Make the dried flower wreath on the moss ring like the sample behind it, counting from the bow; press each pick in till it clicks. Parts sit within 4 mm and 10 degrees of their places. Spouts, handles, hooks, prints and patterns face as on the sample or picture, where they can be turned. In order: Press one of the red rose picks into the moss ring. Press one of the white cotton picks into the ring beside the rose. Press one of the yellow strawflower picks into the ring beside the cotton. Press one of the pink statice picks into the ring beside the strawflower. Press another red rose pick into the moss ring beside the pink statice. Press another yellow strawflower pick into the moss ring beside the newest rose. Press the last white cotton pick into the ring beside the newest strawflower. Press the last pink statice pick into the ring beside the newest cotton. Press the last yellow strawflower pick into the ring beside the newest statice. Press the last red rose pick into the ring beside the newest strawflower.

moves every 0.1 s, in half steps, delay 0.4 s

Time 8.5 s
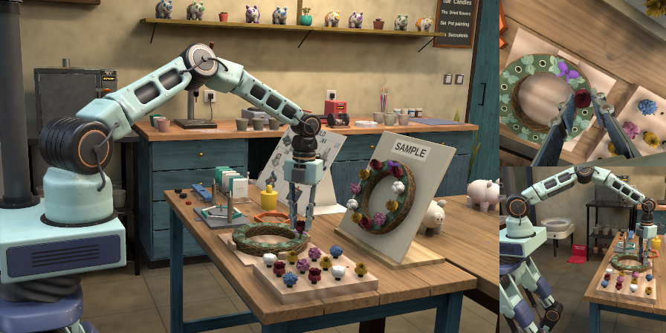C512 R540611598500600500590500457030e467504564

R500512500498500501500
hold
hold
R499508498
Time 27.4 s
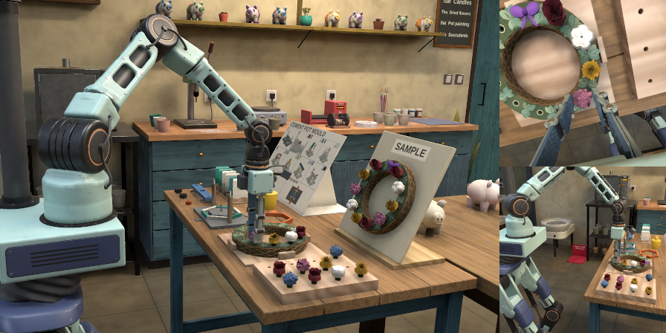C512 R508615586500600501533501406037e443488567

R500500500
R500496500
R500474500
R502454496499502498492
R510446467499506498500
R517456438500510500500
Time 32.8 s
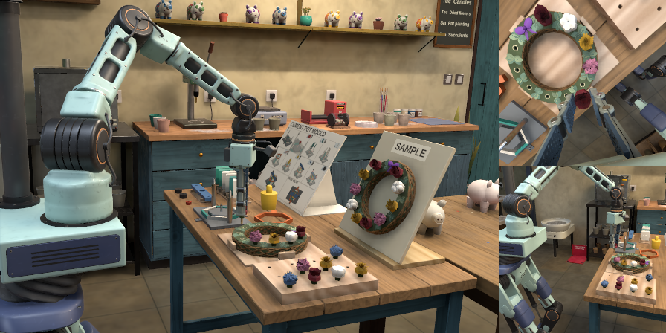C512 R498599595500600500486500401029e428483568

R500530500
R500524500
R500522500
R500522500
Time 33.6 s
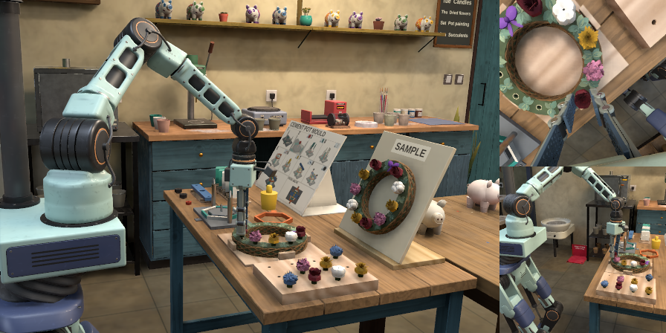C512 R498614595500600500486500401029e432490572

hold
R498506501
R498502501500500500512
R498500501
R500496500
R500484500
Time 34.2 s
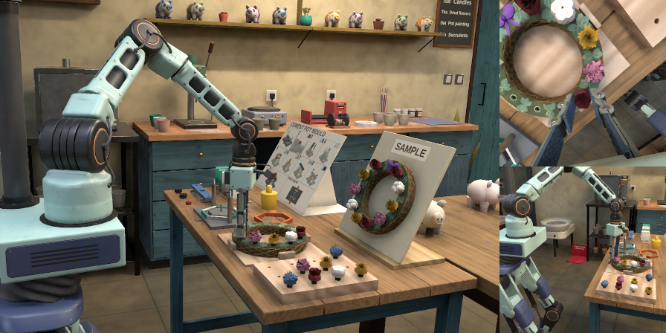C512 R498615595500600500486500401029e433491573

R502472499500498500500
R505456497500486500500
R512446489500472500503
R531456475500464500500e516476477
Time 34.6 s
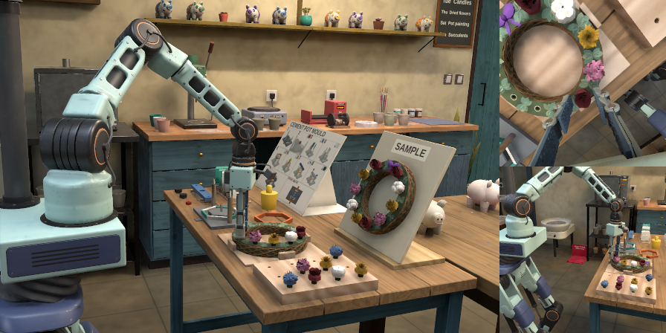C512 R498615595500600500486500401041e433490572

R547478459498464501500
R556496454498466501500
R556502451500464500500
R558502450502464499500
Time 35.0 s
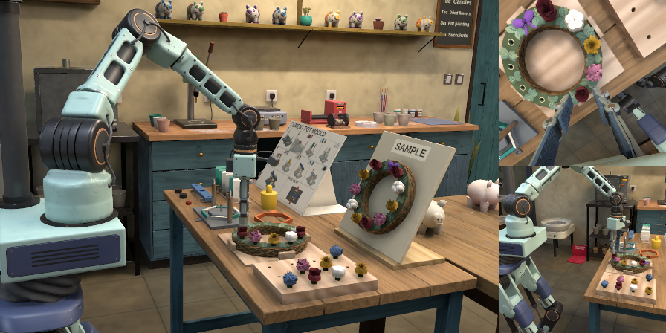C512 R500605593500600500501500400044e432485569

R557502452500466500500
R557504452500466500500
R556506451500466500500e546508482
R558504450499464498500
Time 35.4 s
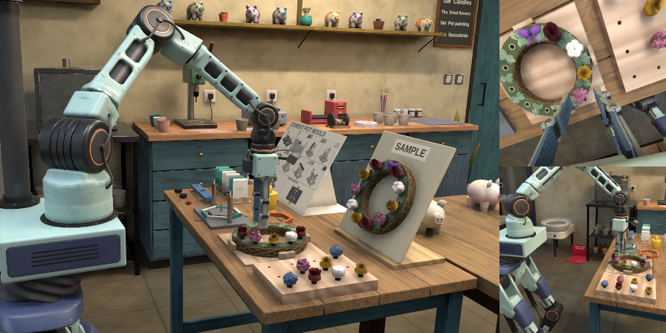C512 R511604584500600500524500403044e441483564

R557504452499464498500
R559502451500464500500
R556504451500466500500
R554504452499466498500
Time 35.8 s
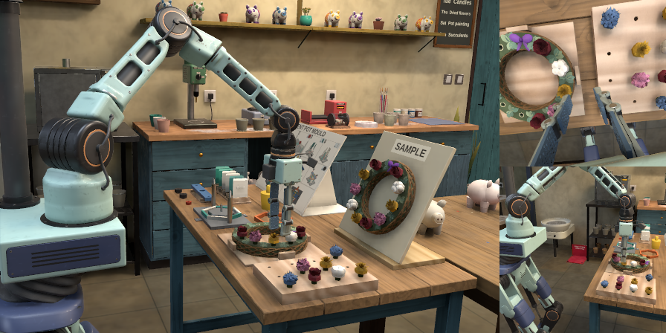C512 R525604572499600500552500414044e453484559

R556504451501466497500
R556502454502464499500
R549502458500466500500e538516475
R538502467500466500500e528514481
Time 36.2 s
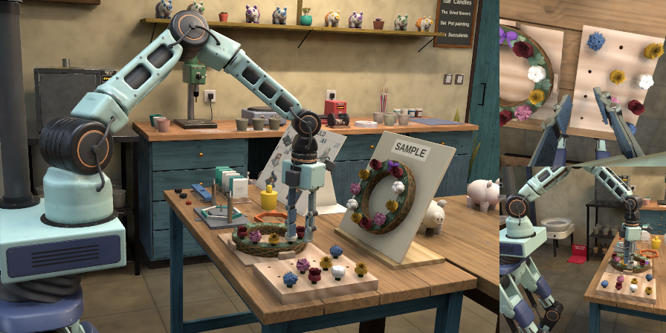C512 R536605563499600500571500429044e463486554

R526502478499468498500
R512500489499480498500
R503500498500492500500
hold
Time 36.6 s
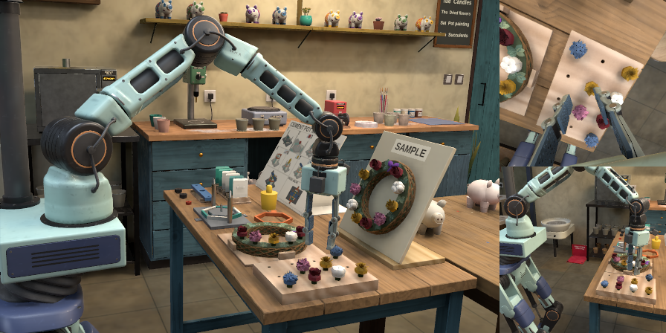C512 R548606552500600500588500453044e473489547

hold
R500518500
R502536499
R502548499
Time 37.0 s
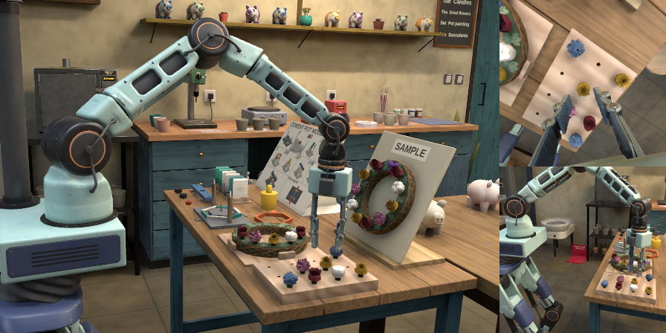C512 R551606550500600500594500465044e476490545

R502546499
R500534500
R500518500502500499483
hold
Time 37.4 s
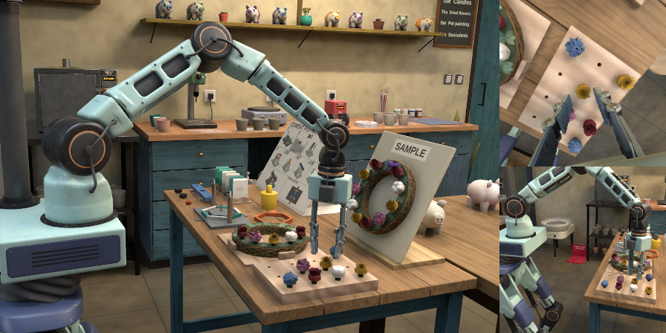C512 R551611549500600500594500465044e477492545

R500502500
hold
hold
R500498500500500500496
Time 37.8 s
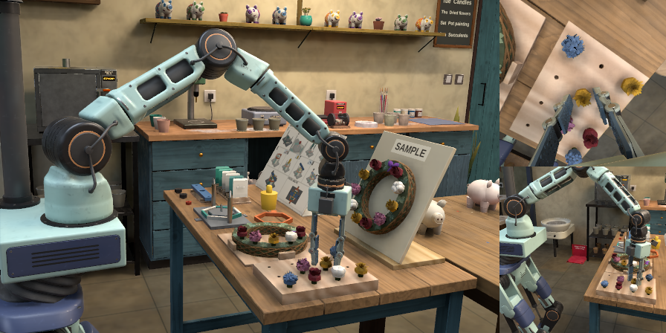C512 R551617549500600500594500465038e480496545

R500492500
R500468500
R498442501
R486422512498502501500
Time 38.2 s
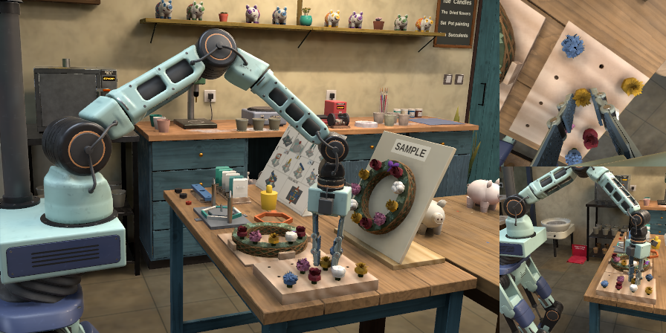C512 R551617549500600500594500465031e480496545

R473420528498504501500e452456510
R452446551498504501500e445464522
R433476569500504500500e443472530
R425496576500504500500
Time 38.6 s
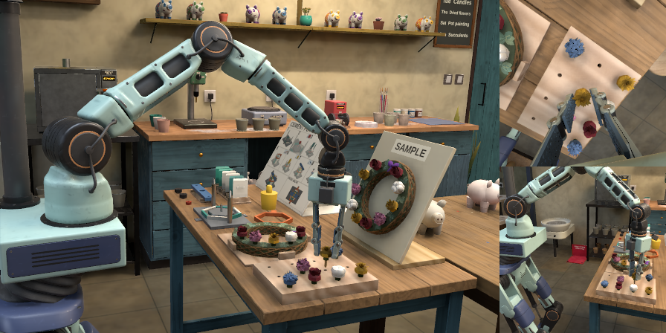C512 R551609550500600501593500464031e478492544

R427500577498506501500
R427502577499506503500
R425502579501504502500
R424502577501504502500
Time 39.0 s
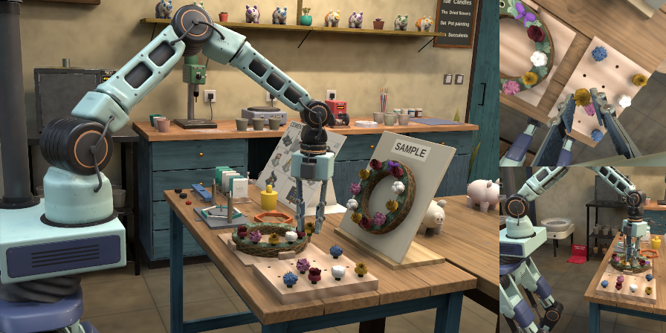C512 R541599560500600500592500462031e466483548

R425500579500506500500e445496529
R427500577500506500500e445500529
R425500576501504502500e450502526
R427502575501504502500e455502523
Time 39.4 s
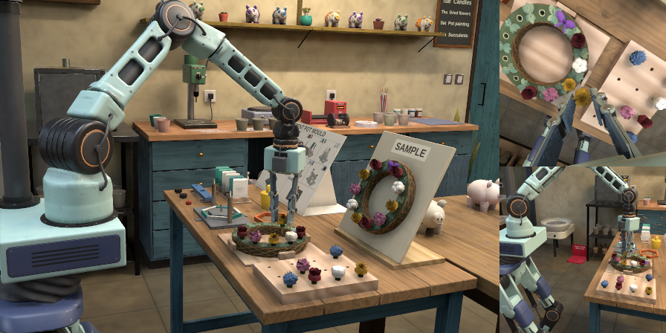C512 R523599579500600500591500458031e455480554

R429502574501506502500e457504522
R442502560
R458500542500502500500
R478500522
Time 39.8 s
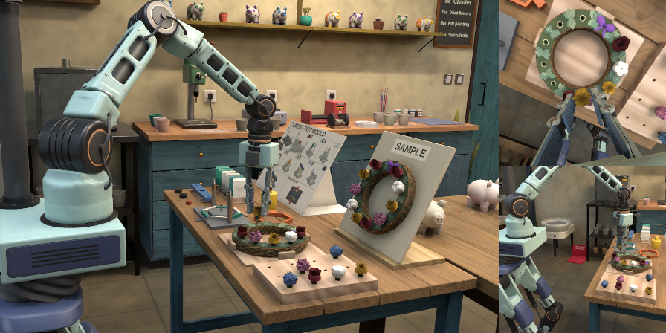C512 R507599595500600500589500454031e443480560

hold
hold
hold
R502516499
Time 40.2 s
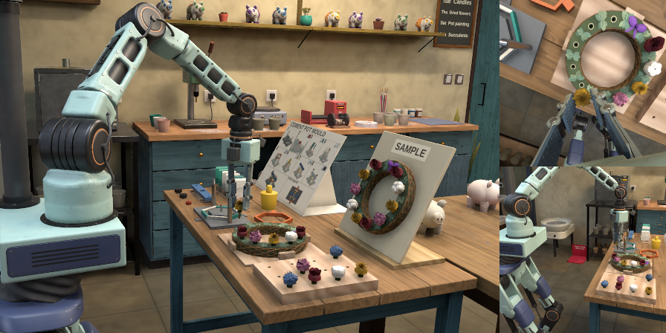C512 R495599607500600500588500452031e436481564

R503534498
R502546499
R500546500
R500538500
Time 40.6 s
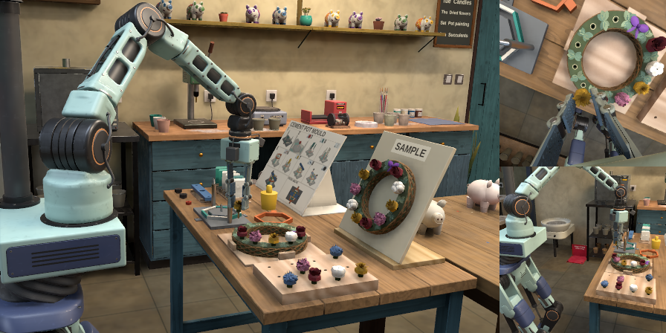C512 R495599608500600500588500452031e435481565

R502528499
R500524500
R500522500
R500522500
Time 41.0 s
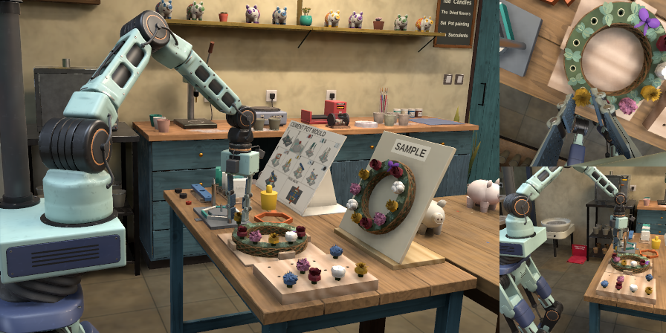C512 R496609607500600500588500452031e438485567

R500520500
R500512500
hold
hold
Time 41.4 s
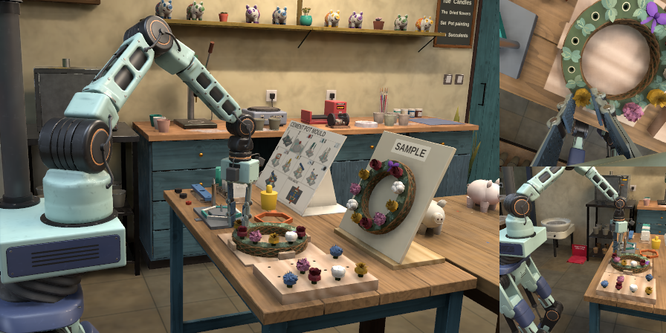C512 R496614607500600500588500452031e439488569

R500506500
R500502500500500500512
R500500500
R500496500
R500476500
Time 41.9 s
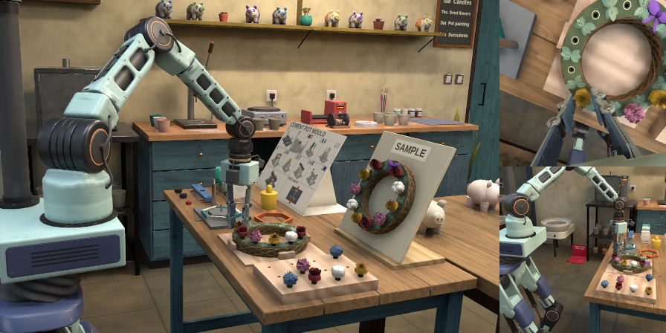C512 R496615607500600500588500452031e440489569

R502456496500500500503
R519446478e494474480
R538448456498498501500
R555470437498494501500
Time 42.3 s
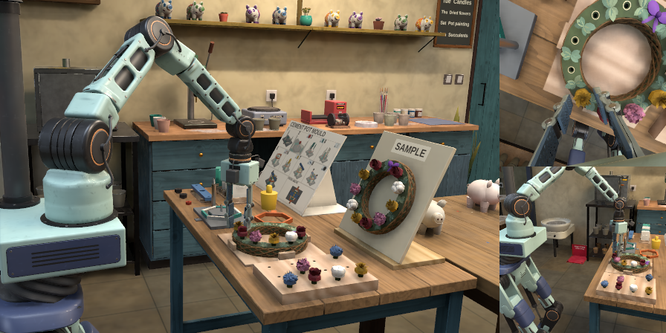C512 R496614607500600500588500452043e440488569

R567492424500494500500
R570504420500494500500
R570504420500494500500
R568504421500494500500e545502477
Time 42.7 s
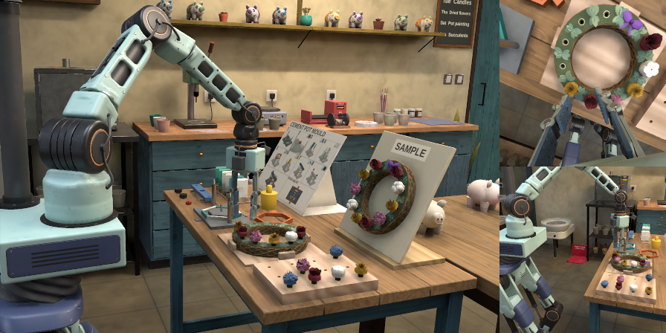C512 R500604602500600500588500452046e439483565

R568504421499494498500
R568504421499494498500
R570504420500494500500
R570504420500494500500
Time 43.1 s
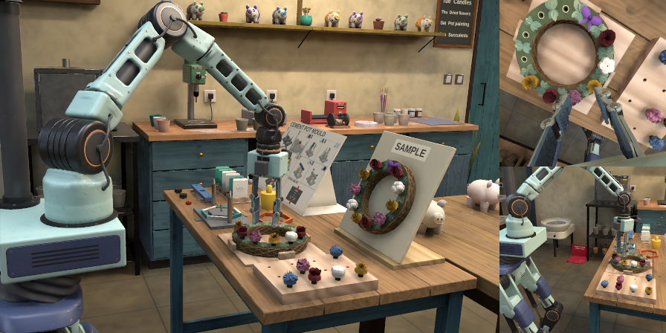C512 R516604583500600501590500457046e450481558

R568504421499494498500
R568502421499494498500e547518473
R568502421500494500500
R568504421500494500500
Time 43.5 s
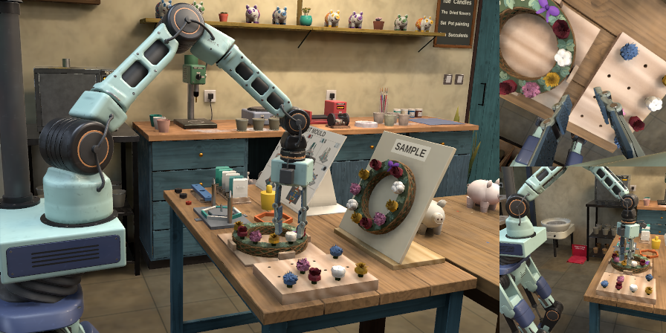C512 R531605566500600501592501462046e461482552

R566504423499494498500
R552504437499494498500
R536502460
R520500480
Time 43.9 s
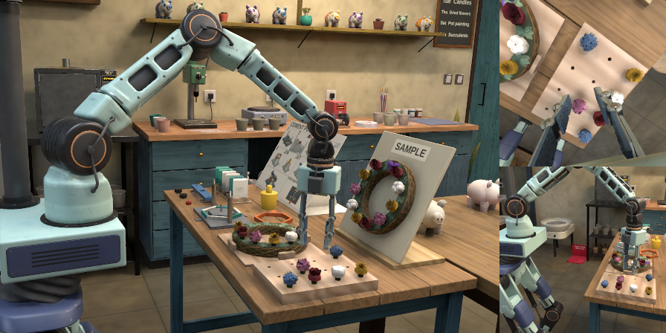C512 R546605548499600500594501466046e472486545

R506500494
hold
hold
R499518498
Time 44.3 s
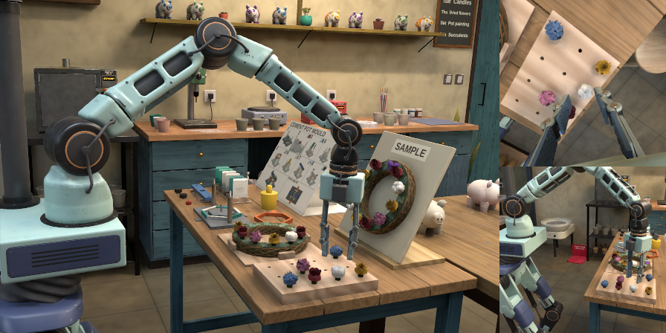C512 R556606536500600500595500469046e481490537

R501536497
R501548497e514526507
R500546500e513524508
R498532501e509518506
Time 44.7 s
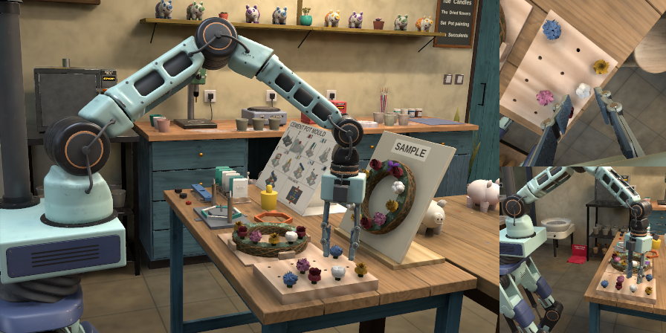C512 R556606536500600500595500469046e481490537

R500516500500500500483
R500508500
hold
hold
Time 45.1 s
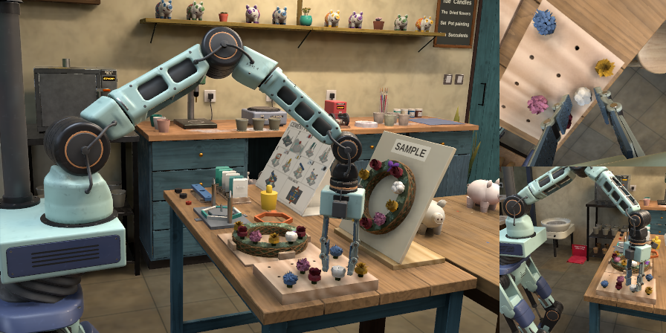C512 R556616536500600500595500469046e484495538

hold
R500498500
R500492500500500500495
R500468500
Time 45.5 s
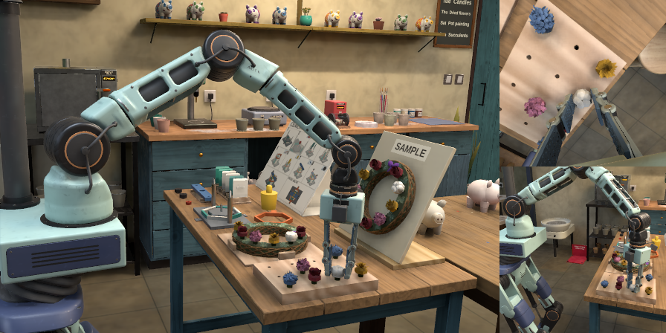C512 R556617536500600500595500469033e485497539

R498444501
R489424512
R480420528500502500500
R464444555
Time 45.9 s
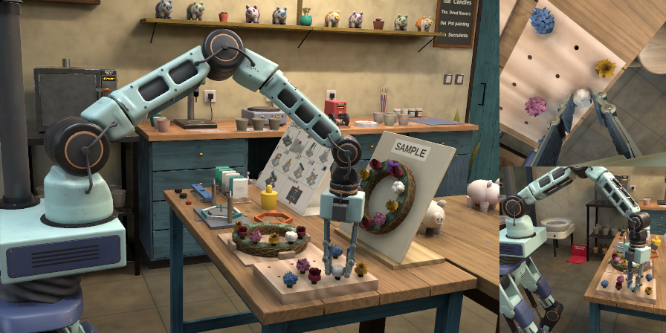C512 R556616536500600500595500469033e484496538

R449476575498504501500e452476536
R441496585498504501500e452486544
R442498586501504502500e456490539
R442500586501504502500
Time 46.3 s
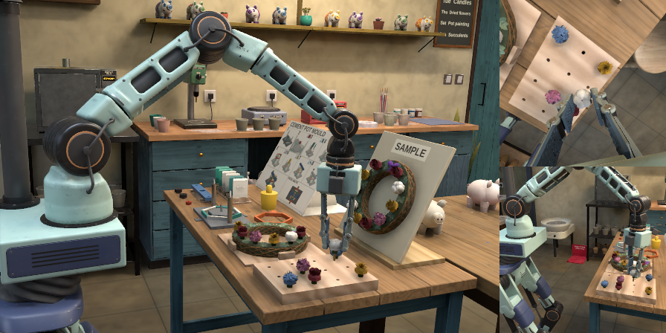C512 R553600540501600500595499468033e478487538

R442502586501504502500
R440502587501504502500
R441500585500504500500
R440500587500504500500
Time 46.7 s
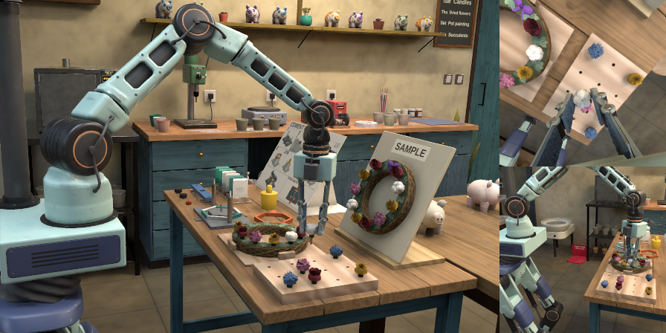C512 R541598559500600500594500465033e467483546

R440502587500504500500e457506536
R442502586501504502500e459510537
R440502587501504502500
R442500586
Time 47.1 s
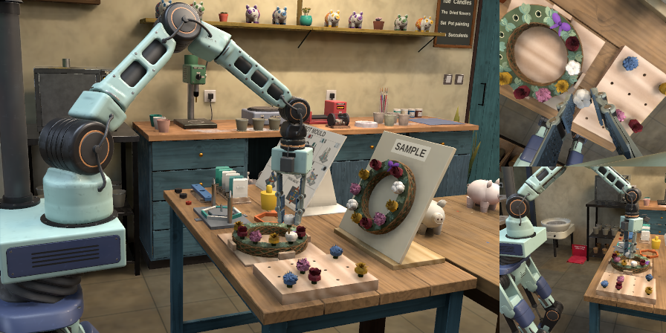C512 R528599578500600500593500462033e458482553

R441500585500504500500
R441500585502504499500
R444502583503504501500
R457502565e474520527
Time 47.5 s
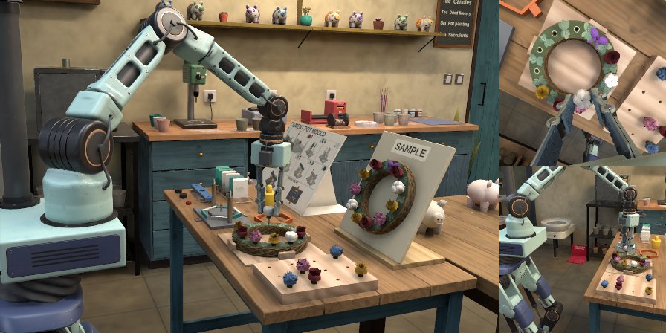C512 R515599597500600500592500460033e449483561

R467502548501502502500e478518522
R483500525e489508509
R496500508e498502501
R500498500e501498497
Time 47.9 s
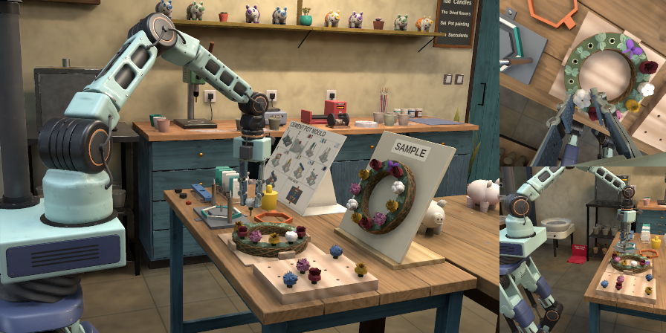C512 R503599615500600500590500457033e442487567

Re501498497
hold
hold
R503516501499500498500
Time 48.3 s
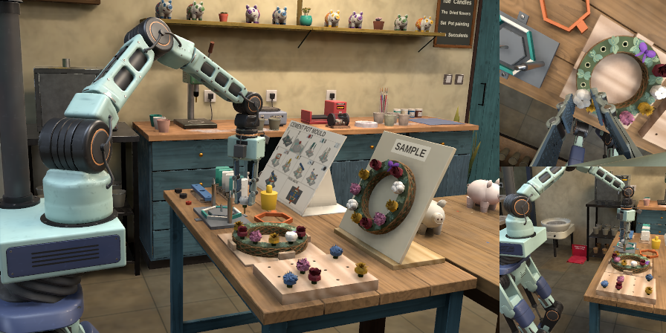C512 R500599619500600500590500456033e439489570

R503534501
R503546501
R503546501
R500538500
R500530500
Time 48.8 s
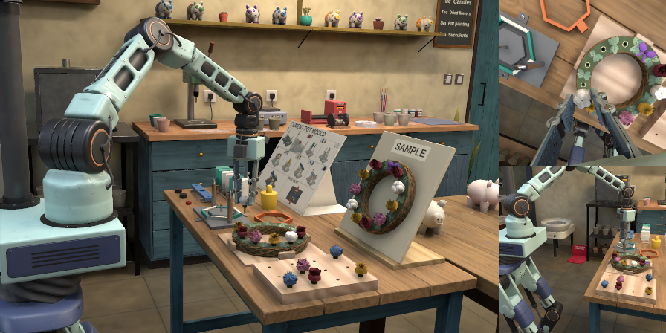C512 R500600619500600500590500456033e439490570

R500524500
R500522500
R500522500
R500520500
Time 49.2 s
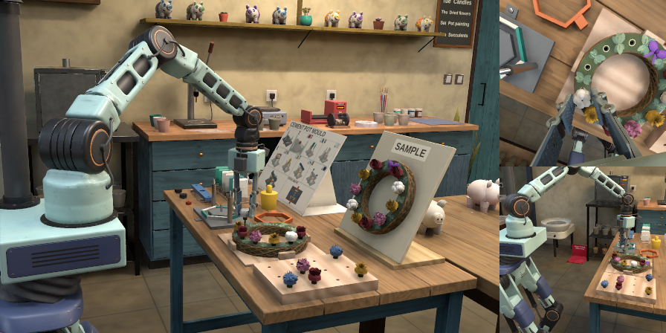C512 R500609619500600500590500456033e441494572

R500512500
hold
hold
R500506500
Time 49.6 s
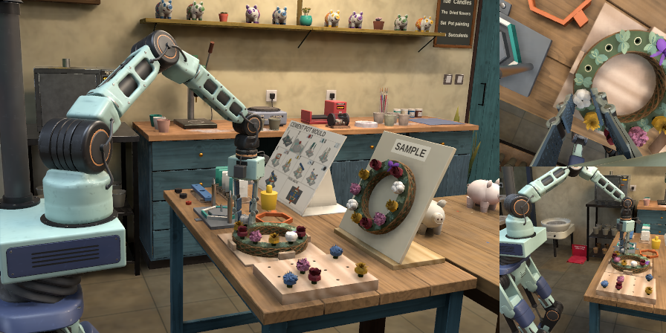C512 R500615619500600500590500456033e443497574

R500502500498500501513
R500500500
R500496500
R500474500
R502454496500500500504
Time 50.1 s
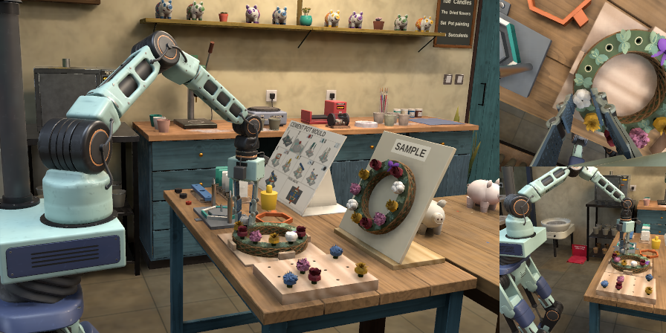C512 R500615619500600500590500456033e443497574

R513444472500502500500
R526448445
R538472420500504500500e511462469
R545494408e519472471
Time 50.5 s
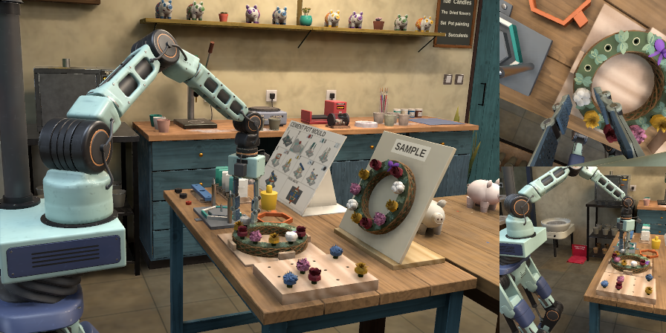C512 R501612619500600500590500456048e442496573

R545504405500504500500e526478471
R545504405500506500500
R547504404
R547504404498504501500
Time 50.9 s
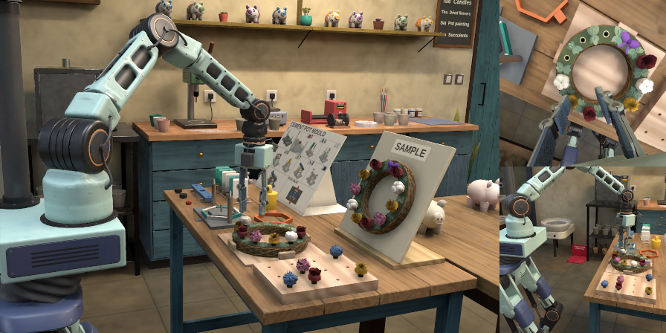C512 R506603608500600500589500455050e443487567

R546504407498506501500
R545504405e533494473
R547504404499504498500
R547504404499504498500
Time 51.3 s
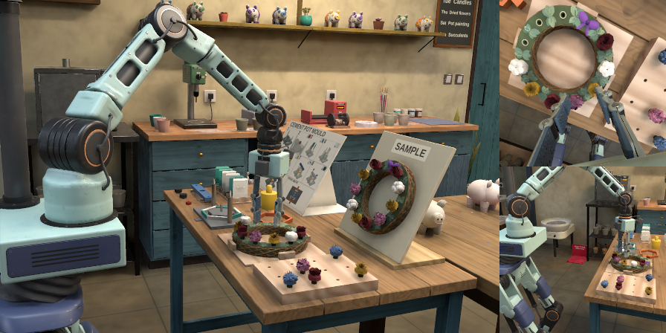C512 R517604585500600501588500452050e450482559

R545504405500504500500
R543504409500504500500
R535502426497504499500
R527502446497504499500
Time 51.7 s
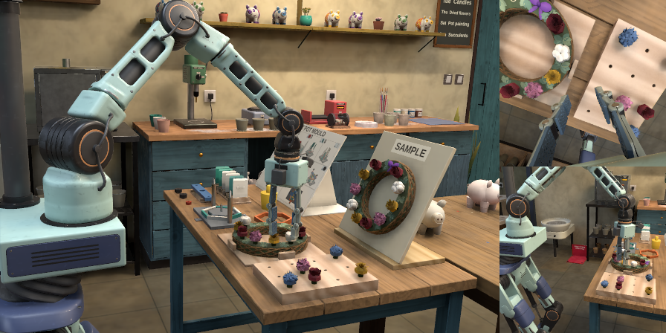C512 R527605564500600500586500449050e458480552

R512502475
R504500492e499504503
R500500500e496502508
hold
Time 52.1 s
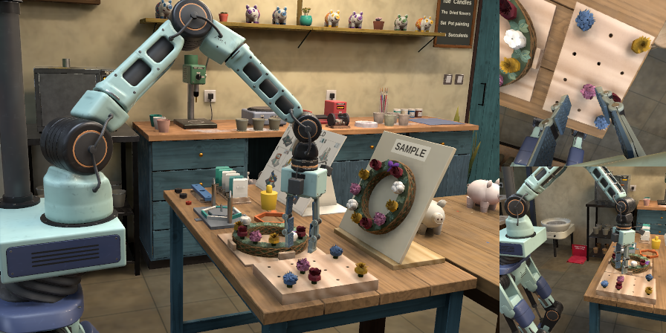C512 R535606546500600500584500446050e466480544

hold
R498518501
R498536501
R500548500
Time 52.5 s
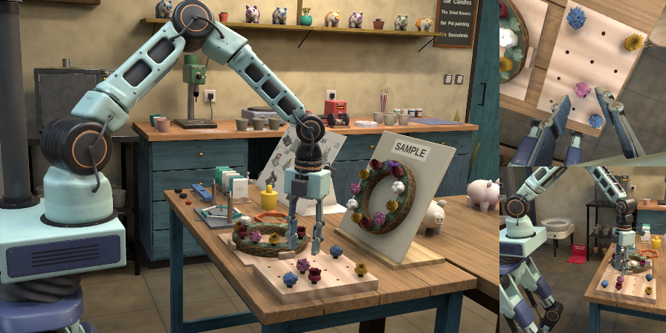C512 R536606544500600500584500446050e467481544

R501546502
R500532500
R500516500502500499483
R500506500
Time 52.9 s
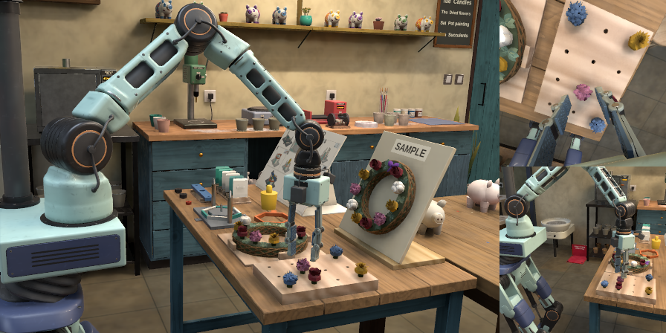C512 R536611544500600500584500446050e469483545

R500504500
hold
hold
R500500500500500500494
